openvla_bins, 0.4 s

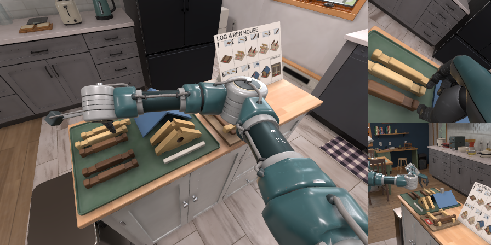R -242 7 563, -6 61 79, -39 -74 55, 17, tips 15 24 124, 15 70 125, 7 43 74, -10 40 66, -21 39 60. Base. Head -18 46. Camera 1448, 0 -69 -73

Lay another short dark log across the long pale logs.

90 157 143 130 117 113 46 128 128 128 128 128 128 128 128 128 128 128 128 128 128 128 128 128 128 128 128
